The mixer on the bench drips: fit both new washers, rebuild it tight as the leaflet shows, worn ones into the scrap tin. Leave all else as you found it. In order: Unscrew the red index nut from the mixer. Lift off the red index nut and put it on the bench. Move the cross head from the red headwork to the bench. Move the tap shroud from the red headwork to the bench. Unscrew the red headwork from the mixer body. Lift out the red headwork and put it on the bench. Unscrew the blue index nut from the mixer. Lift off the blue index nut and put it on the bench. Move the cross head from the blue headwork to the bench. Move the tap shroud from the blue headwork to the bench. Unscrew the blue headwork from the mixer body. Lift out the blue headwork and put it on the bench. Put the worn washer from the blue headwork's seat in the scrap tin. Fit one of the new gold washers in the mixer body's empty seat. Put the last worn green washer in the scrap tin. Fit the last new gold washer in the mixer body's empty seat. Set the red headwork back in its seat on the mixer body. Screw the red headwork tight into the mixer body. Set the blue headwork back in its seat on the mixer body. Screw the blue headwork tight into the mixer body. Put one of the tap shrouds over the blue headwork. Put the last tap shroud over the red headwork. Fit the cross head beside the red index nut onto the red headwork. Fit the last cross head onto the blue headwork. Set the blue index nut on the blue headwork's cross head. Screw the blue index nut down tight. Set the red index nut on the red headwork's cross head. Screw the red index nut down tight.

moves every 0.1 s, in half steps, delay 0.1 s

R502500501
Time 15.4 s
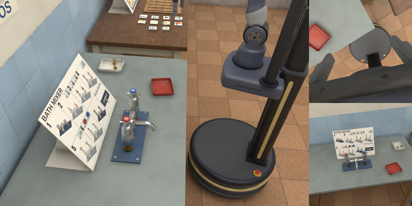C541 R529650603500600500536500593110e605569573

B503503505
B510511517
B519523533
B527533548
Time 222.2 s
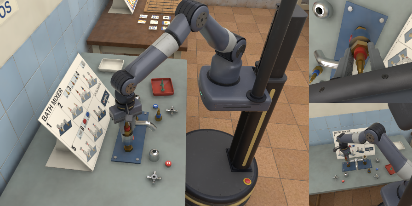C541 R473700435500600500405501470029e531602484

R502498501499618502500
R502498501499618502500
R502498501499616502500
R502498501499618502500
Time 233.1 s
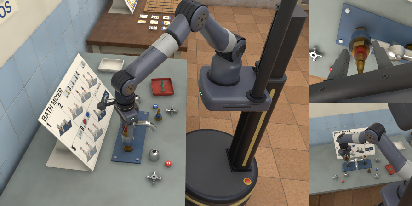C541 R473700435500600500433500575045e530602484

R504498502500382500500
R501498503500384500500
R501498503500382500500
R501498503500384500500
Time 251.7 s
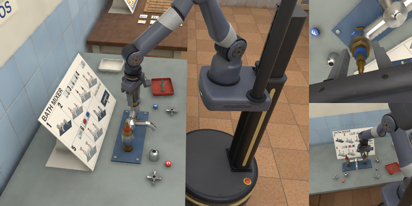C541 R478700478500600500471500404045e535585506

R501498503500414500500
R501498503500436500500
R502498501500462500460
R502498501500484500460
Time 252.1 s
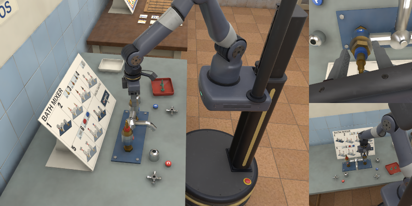C541 R477700478500600501520501402045e535585506

R501498503500496500460
R501498503500500500464
hold
hold
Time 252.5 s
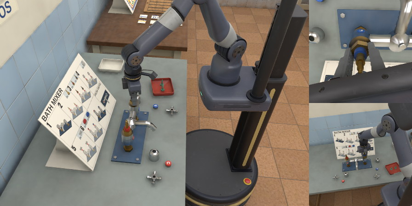C541 R477699478500600501522501402029e535585506

R501500503500518500500
R501500503500548500500
R501500503499578502500
R501500503499602502500
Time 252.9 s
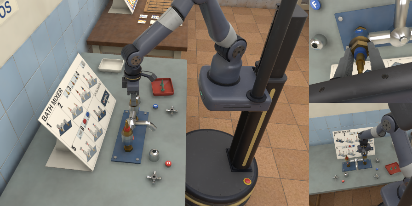C541 R478699477500600501489501401029e535585506

R501500503497612501500
R501500503499616502500
R501500503499618502500
R501500503499620502500
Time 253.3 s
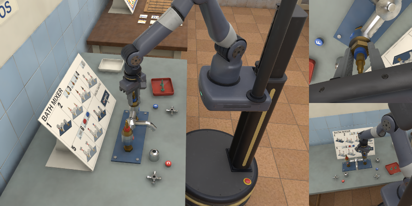C541 R477700477501600500418501443029e535586506

R501500503499618502500
R501500503499616502500
R501500503499618502500
R501500503499618502500
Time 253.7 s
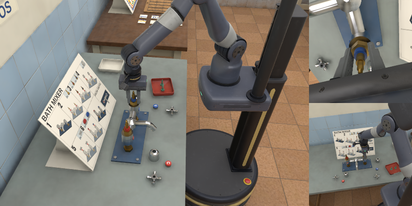C541 R477700477501600500404501527029e535586506

R501500503499618502500
R503500504499618502500
R503500504499616502500
R503500504500618500500
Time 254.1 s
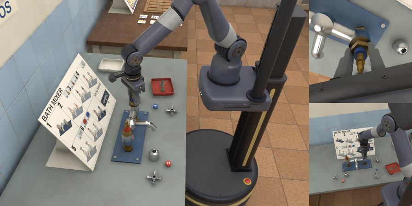C541 R477700477501600500449501586029e535586506

R503500504500618500500
R503500504500616500500
R501500503500618500500
R501500503500618500500
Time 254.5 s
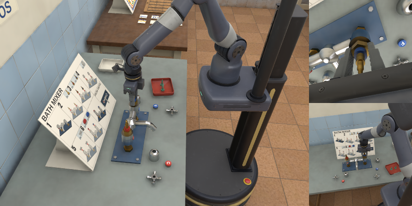C541 R477700478500600500544500590029e535585506

R501500503500616500500
R501500503500618500500
R501500503500618500500
R501500503500620500500
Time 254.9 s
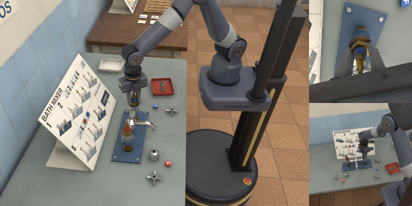C541 R477700478500600500594500534029e535585506

R501500503500618500500
R501500503500616500500
R501500503500608500500
R501500503500592500500
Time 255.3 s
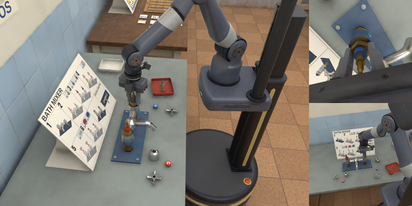C541 R477700478500600500582500443029e535586506

R501500503500564500500
R501500503500528500500
hold
hold
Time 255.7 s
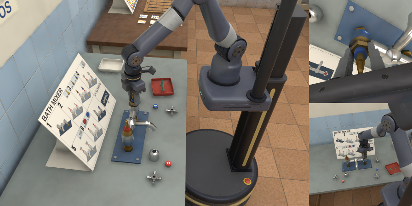C541 R477700478500600500562500422029e535586506

R501500503500500500516
hold
hold
hold
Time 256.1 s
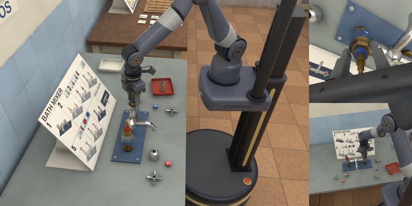C541 R477700478500600500562500422045e535586506

R502498501500494500500
R502498501500466500500
R502498501500432500500
R501498503500404500500
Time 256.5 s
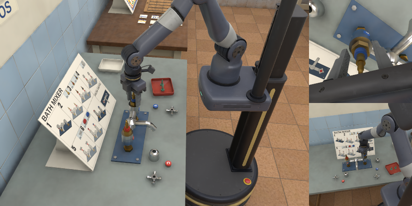C541 R477700478500600501580500440045e535586506

R501498503500390500500
R502498501500386500500
R502498501500384500500
R502498501500382500500
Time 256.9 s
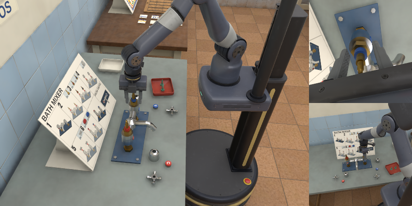C541 R477700477500600501598500520045e535586506

R501498503500382500500
R501498503500384500500
R501500503500384500500
R504500502500382500500
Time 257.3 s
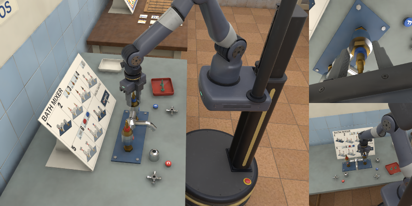C541 R477700478500600500548500588045e535585506

R504498502500382500500
R502498501500382500500
R501498503501382498500
R501500503500384500500
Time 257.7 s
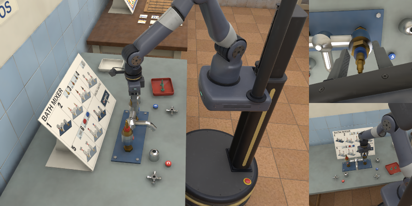C541 R478700478500600500463500593045e535586506

R501498503500384500500
R502498501502384501500
R502498501500384500500
R502500501500384500500
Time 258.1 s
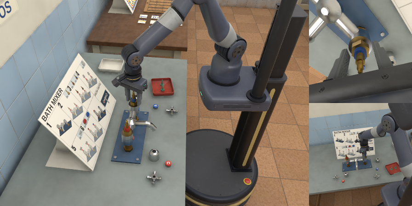C541 R478700478500600500405500532045e535586506

R501498503500384500500
R501498503500382500500
R501498503500384500500
R502498501499388502500
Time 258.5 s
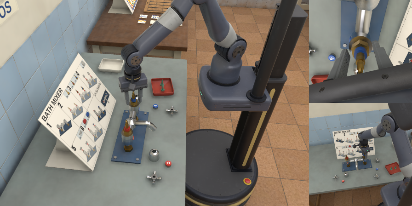C541 R477700478501600500415501448045e535586506

R502498501499400502500
R501498503500420500500
R501500503500446500460
R502500501500472500460
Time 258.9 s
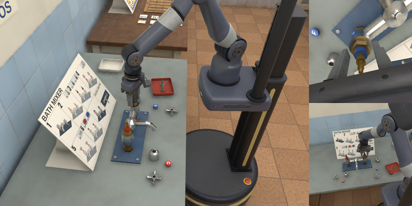C541 R477700478500600500456500410045e535586506

R502498501500490500460
R502498501500498500463
hold
hold
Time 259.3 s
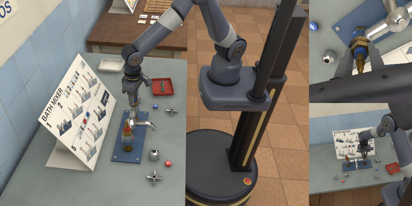C541 R477700477500600500464500407029e535586506

R501498503500506500500
R501498503500532500500
R501498503500562500500
R501498503500588500500
R501498503500604500500
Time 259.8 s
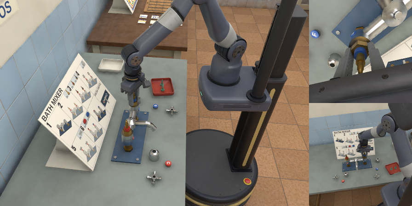C541 R477700477500600500443500418029e535586506

R501498503500612500500
R501498503500612500500
R501498503500614500500
R501498503500614500500
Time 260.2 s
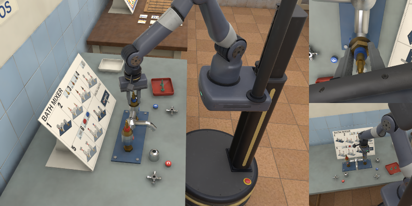C541 R477700477500600500400500495029e535586506

R501498503500616500500
R501498503500616500500
R501498503500614500500
R501498503500612500500
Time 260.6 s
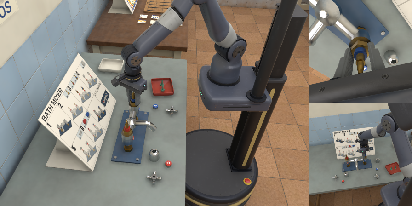C541 R477700477500600500424500565029e535586506

R501498503500614500500
R501498503500616500500
R501498503500614500500
R501498503499614502500
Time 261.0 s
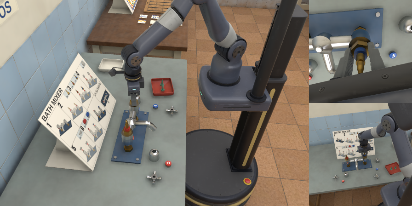C541 R477700477500600500509500600029e535586506

R501498503499616502500
R501498503500614500500
R501498503500614500500
R501498503499614502500
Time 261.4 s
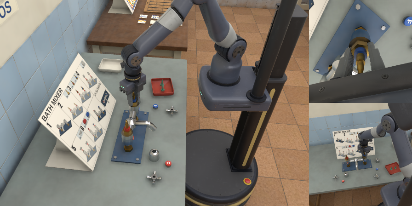C541 R477700478500600500574500567029e535586506

R501498503499616502500
R501498503500614500500
R501498503500614500500
R501498503499612502500
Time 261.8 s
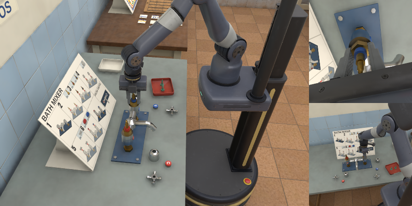C541 R477700478500600500598500478029e535586506

R501498503499598502500
R501498503500578500500
R501498503500544500500
hold
